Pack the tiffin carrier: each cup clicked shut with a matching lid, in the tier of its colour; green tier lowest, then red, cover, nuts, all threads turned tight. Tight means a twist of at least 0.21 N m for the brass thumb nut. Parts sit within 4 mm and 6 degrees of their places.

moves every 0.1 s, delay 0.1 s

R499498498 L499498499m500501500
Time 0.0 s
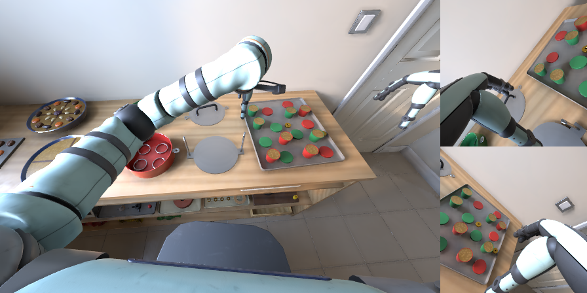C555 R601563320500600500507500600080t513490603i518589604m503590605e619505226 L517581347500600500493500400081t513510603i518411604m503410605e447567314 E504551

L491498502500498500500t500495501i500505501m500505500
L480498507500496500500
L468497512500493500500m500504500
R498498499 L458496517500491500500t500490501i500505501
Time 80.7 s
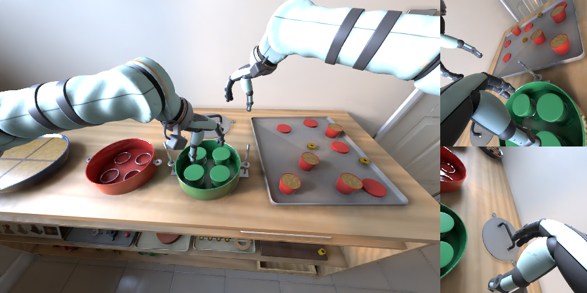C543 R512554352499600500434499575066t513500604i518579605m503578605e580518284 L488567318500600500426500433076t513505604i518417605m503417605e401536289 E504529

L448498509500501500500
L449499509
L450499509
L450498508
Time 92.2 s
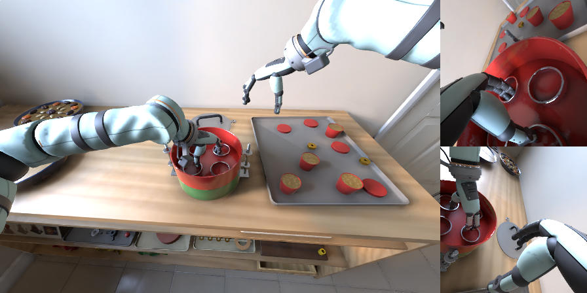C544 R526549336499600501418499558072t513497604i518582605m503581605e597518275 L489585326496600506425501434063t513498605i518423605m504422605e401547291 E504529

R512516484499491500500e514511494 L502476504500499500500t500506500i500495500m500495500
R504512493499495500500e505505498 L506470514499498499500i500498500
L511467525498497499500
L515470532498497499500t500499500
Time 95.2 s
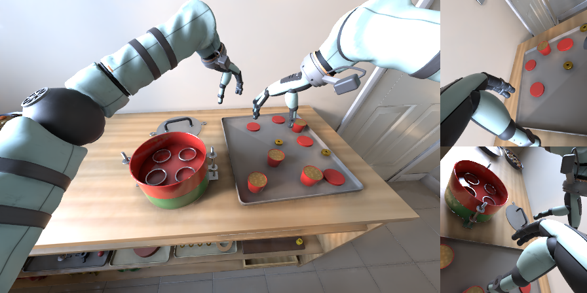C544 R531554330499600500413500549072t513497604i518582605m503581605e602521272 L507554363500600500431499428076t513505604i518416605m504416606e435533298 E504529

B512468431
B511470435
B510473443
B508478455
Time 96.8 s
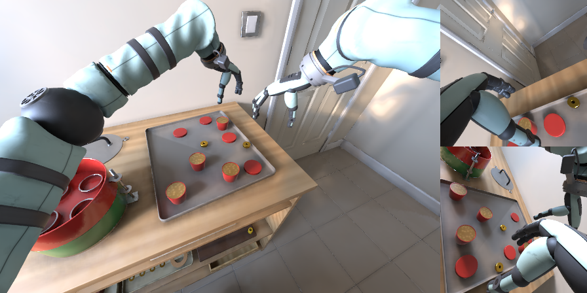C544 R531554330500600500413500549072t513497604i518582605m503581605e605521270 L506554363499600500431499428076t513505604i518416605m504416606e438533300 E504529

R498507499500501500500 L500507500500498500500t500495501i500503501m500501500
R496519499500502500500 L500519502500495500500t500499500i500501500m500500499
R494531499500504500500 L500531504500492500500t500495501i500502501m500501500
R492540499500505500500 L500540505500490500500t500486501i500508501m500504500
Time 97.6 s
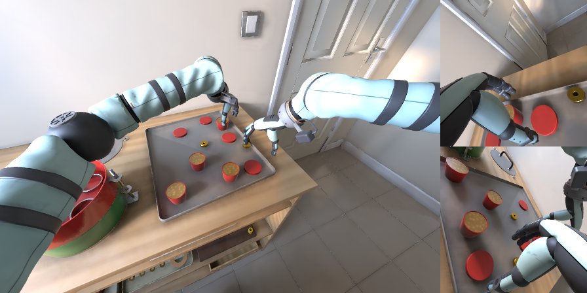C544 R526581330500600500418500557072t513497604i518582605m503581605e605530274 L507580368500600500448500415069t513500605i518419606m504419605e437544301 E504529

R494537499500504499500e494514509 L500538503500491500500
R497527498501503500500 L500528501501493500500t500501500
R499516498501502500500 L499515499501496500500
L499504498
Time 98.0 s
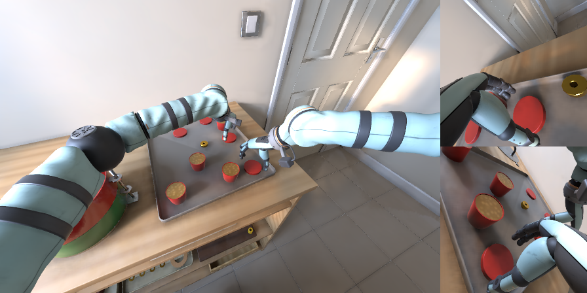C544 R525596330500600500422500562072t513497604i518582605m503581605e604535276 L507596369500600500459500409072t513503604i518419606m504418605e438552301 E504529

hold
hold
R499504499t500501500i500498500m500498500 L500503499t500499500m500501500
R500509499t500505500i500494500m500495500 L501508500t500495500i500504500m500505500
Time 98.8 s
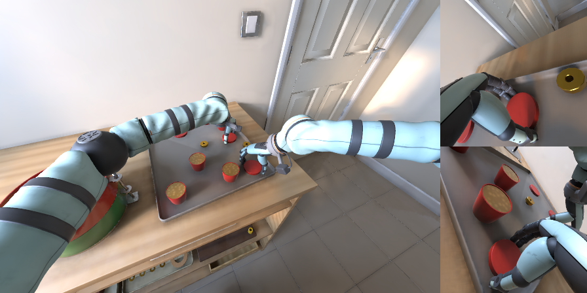C543 R525601330500600501422499563061t513502604i518575605m503576605e603538278 L507601370500600501459501409062t513498605i518423606m504423605e439555302 E504529

R500502500t500505500i500494500m501495500 Lt500495500i500504500m500505500
Rt500501500i500499500m501495500 Lt500495500i500504500m500505500
Rm500495500 Li500504500m500505500
Rt500502500i500499500m500500501 Lt500499500i500505500m500500501
Rt500509500i500495500m500499500 Li500501500
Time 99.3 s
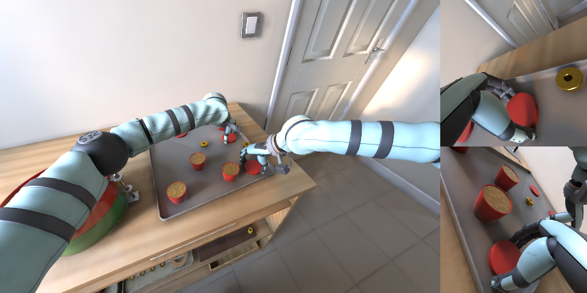C543 R525601331500600501422499562056t512502604i518572605m503571605e603539278 L507601370500600501459501409056t513496604i518427605m504427605e439555302 E504529

R500500499499501499500t501516500i499491500m500497500 L499500499t500493500i500503500m500502500
R499491499499505499500t501520499i499488499m500495499 L497491496t501486500i500507500m500504500
R497479499500508500500t501517499 L493480491t501481499i500510500m500506500
R491468495501512500500t501517499i500487499m500493500 L483474478t501483499i499511500e473483498
R484464490500516500500 L474475465i499512499m500508499
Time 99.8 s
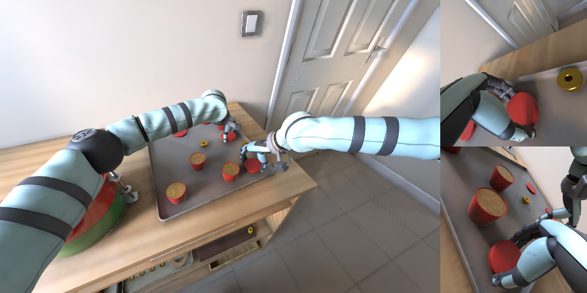C544 R524597330500600500426500567053t513505604i518571605m503572605e603535277 L506597367500600500459500409053t513493605i518427605m503427605e436553301 E504529

R475466486500517500500 L470477460
R469472485500517499500 L470479461t500483498
R467480485500517500500 L471480462
R469488486500516500500 L471481462
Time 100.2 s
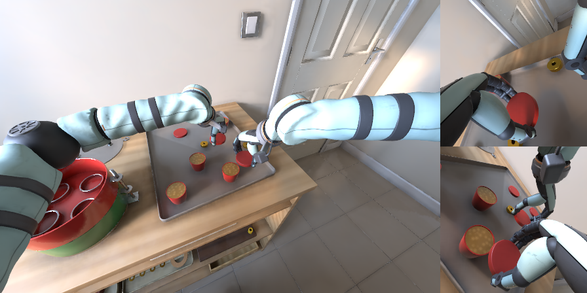C543 R515584326500600500445500584053t513505605i519570605m503571605e596524279 L495588353500600501459501409053t513494605i518428605m503428605e417546298 E504529

R480499490500513500500 L471481462
R491508494500509500500 L473484463
R498507497500505501500 L481497473
L490509485
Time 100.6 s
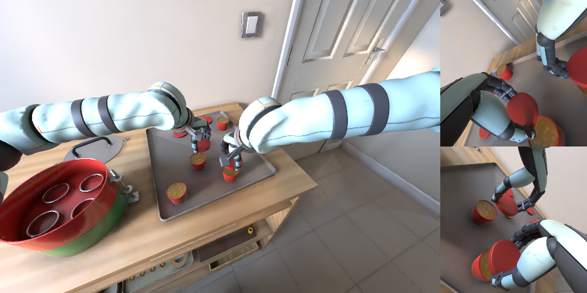C543 R506583322501600500462500593053t513505605i519570605m503571605e585519283 L482581337500600501459501409053t512494605i518429605m503428605e402539290 E504529

L497508494
L500503498
R500499499 L500499499
hold
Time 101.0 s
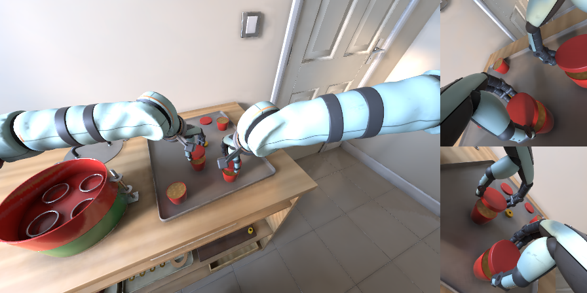C544 R506584322500600500464500593053t513505605i519570605m503571605e585520283 L479584333500600500459500409053t512494605i518429605m503428605e399540288 E504529

hold
hold
R501499499 L502499499
R502499499
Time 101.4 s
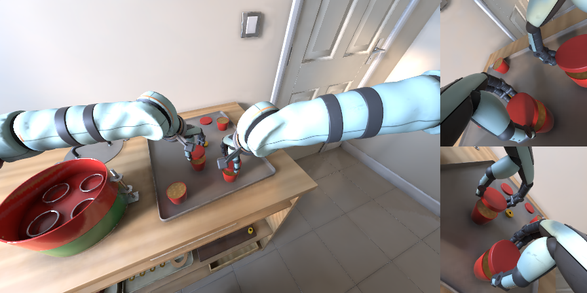C543 R506584322500600500464500593053t513505605i519570605m503571605e585520283 L479584333500600500459500409053t512494605i518429605m503428605e399540288 E504529

L502498499
L501498499
hold
hold
R500505499500500498500 L500505499501500501500
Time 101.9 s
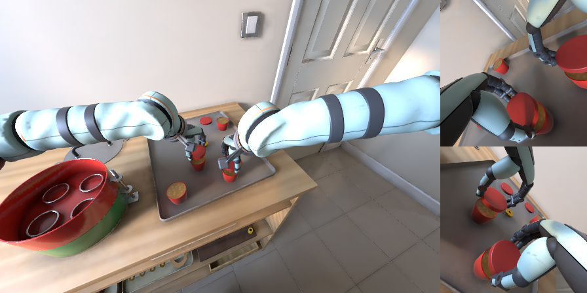C543 R506584322500600500464500593053t513505605i519570605m503571605e585520283 L480584333500600500459500409053t512494605i518429605m503428605e399540288 E504529

R499511500501500497500 L500511498502500501500
R499512500 L501512498502500501500
R500511499 L501511499
R500510498e496504503 L500510499
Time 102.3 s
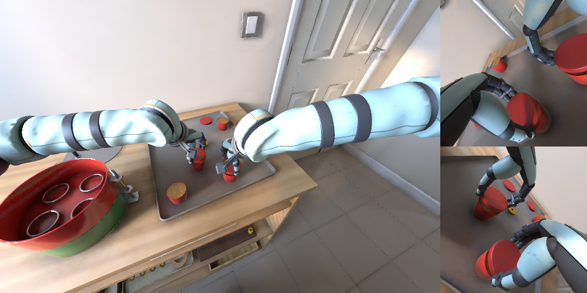C543 R506588322503600501464500593053t513505605i519570605m503571605e583521284 L480588333499600502459502409053t512494605i518429605m503428605e399543289 E504529

R500508498e497502502 L500508499
R500503499e499504502 L500504499
hold
hold
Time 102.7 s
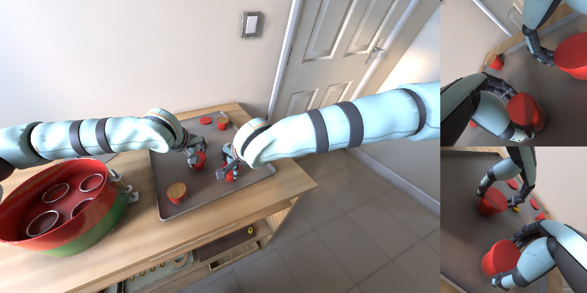C543 R506591322503600501464500593052t513505605i519570605m503571605e582522285 L480592333499600503459502409053t512494604i518429605m503428605e399545289 E504529

R501500499
Rt500514499i499492499m501495499 Lt501487499i499508500m501505499
Rt500505500i499497500m500498500 Lt500495500i500502500m500502500
Rt500499500i500501500m500501500 Lt500501500i500499500m500499500
Rt500499500i500501500m500501500 Lt500501500i500499500m500499500
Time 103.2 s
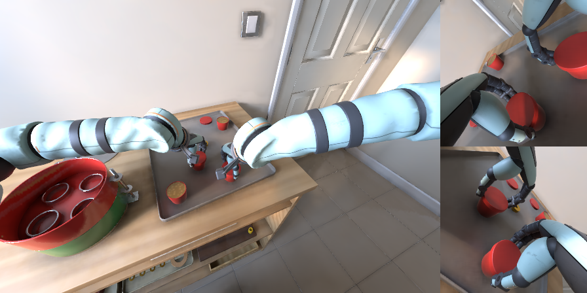C544 R506591322503600501464500593054t513504604i518570605m503571605e583522285 L480591333499600502459502409054t512495604i518428605m503428605e399545289 E504529

Rt500499500i500502500m500502500 Lt500501500i500498500m500498500
Rt500498500i500502500m500503500 Lt500502500i500498500m500497500
Rt500495500i500507500m500507500 Lt500505500i500494500m500494500
Rt500495500i500507500
Rt500498500
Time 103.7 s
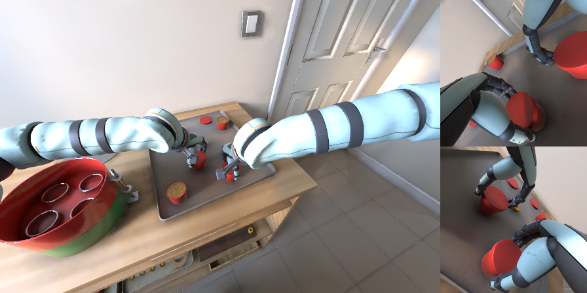C544 R506592322503600501464500593062t513501604i518574605m503575606e583522285 L480592333499600502459502409061t512498604i518424605m503424605e399545289 E504529

hold
Rt500501500i499501500
R500497499 L501497499
R500496499 L500496499
R501491498500500501500 L500491498499500499500
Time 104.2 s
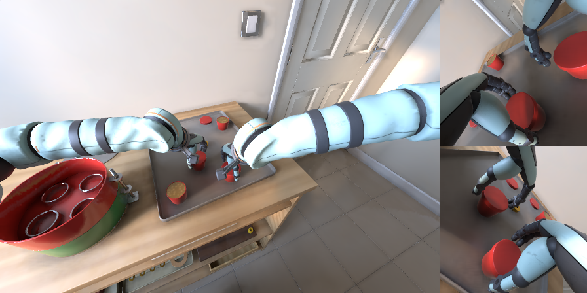C544 R506591322503600501464500593068t513499604i518580605m503579605e583522285 L480591333499600502459502409067t512501604i518421605m503421605e399545289 E504529

R502487496499500502500 L500487497497500499500
R503488492498500502500 L498488493
R505492487497500500500 L496491488498500500500
R507495481496500498500 L493495482496500501500
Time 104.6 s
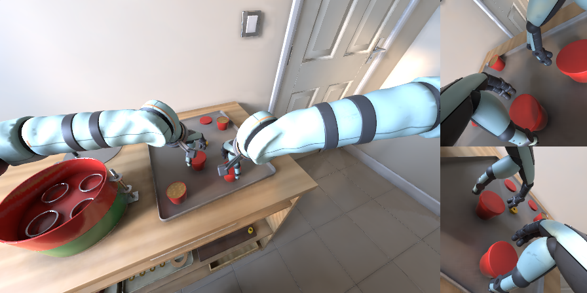C544 R506587320500600499464501593068t513499604i517580605m503579605e585520283 L479588331499600500459500409068t512501604i518421605m503421605e398542288 E504529

R508497477496500498500 L491497478495500502500
R506501483497500499500 L494501483496500502500
R503505491 L498505491
R501509497 L500508497
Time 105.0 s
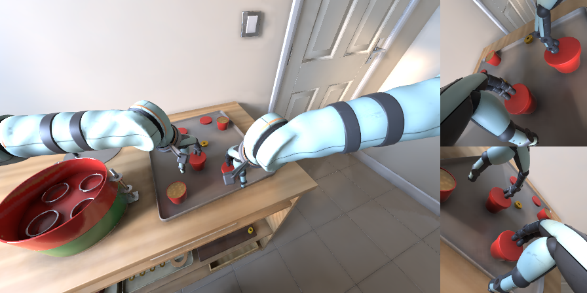C544 R509587313502600495464506593068t513499604i517580605m503579605e587518281 L476587324498600494460494409068t512501604i518421605m503421605e395540286 E504529

R500510499 L500509499
R501510499 L500511499
R501512499m501501501 L500512500m501499501
R501512501 L500512501
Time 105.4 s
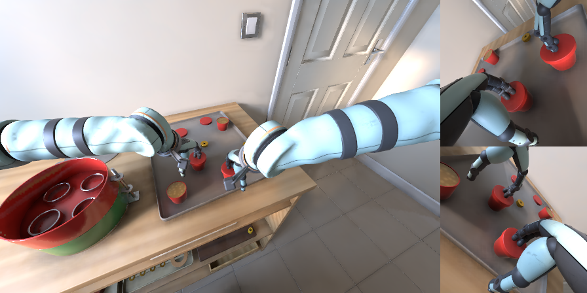C543 R509589313502600496464504593069t513499604i517581605m503580604e587520283 L476589325498600496460495409068t512501604i518420605m503420604e395542287 E504529

R501510501i501498501m501500502 L500510501m501500502
R500503501i501497500 L500503501
R500495501 L500496501
R500492502i500497500m501500502 L500493502m501499502
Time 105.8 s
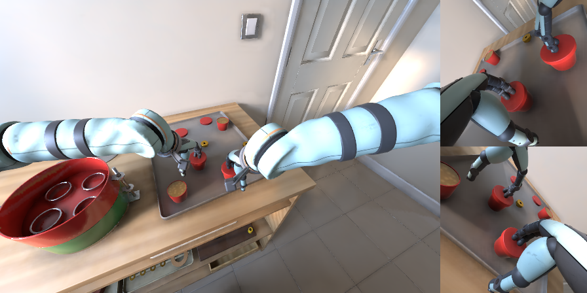C543 R509589313502600497464503593069t512499604i518581605m503580604e587520284 L476589325498600497460496409068t512501604i518420605m503421604e395542287 E504529

R499491503i500500501 L502491503499500501500
R495492510502500501500i500501500 L506492509502500499500
R493496517504500502500m499500499 L509496517504500498500m500500499
R493501518504500501500 L508501518504500498500
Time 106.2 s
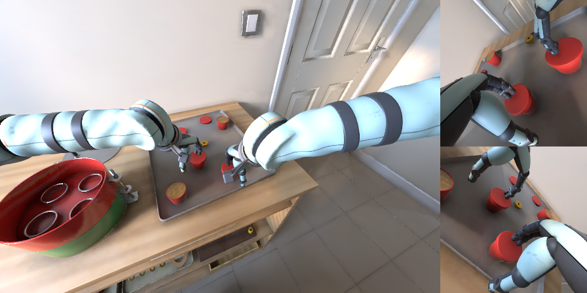C544 R508586315502600496464505593068t512499604i518579606m504580606e586518281 L477586326498600496460495409068t512501604i518421605m504420606e396540286 E504529

R495505514503500501500 L506505514503500499500
R498511507 L503511507
R500515501 L502514500
R500510499 L501510498
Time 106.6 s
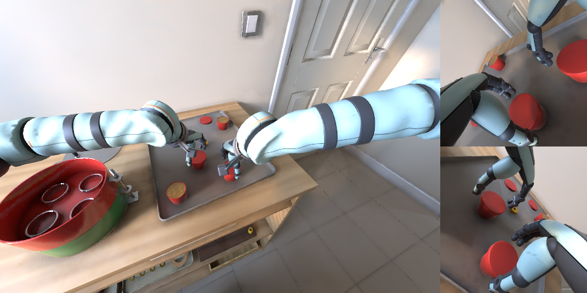C544 R506589321500600500464500593068t512499604i518579605m503580605e584522284 L480589333500600500460500409068t512501604i518421605m504420605e399544288 E504529

hold
hold
R501499498
hold
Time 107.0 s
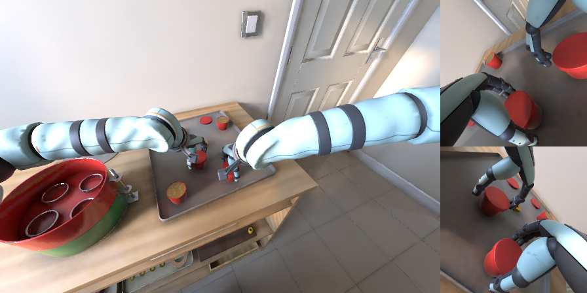C544 R506592321500600500464500593068t512499604i518579605m503580605e584524285 L480592333500600500460500409068t512501604i518421605m504420605e399545289 E504529

Rt500503500i500496500m500497500 Lt501497500i500503500m500503500
R500499500t500505500i500494500m500495500 L500499500t501494500i500505500m500505500
R501500500t500505500i500494500m500495500 L500499502i500505500m500505500
Rt500505500i500494500m500495500 Lt500494500i500505500m500505500
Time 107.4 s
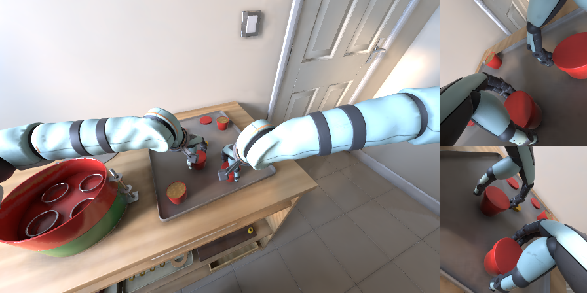C544 R506592321500600500464500593062t513501604i518576605m503577605e584524285 L480592333500600500460500409063t513498604i518423605m504422605e399545289 E504529

Rt500505500i500494500m500495500 Lt500495500i500505500m499505500
Rt500502500i500499500m500495500 Lt500499500i500501500m499505500
Rt500500501m500498500 Lt500497500i500502500m500501500
Rt500507500i499495500 Lt500490500i500506500m500501500
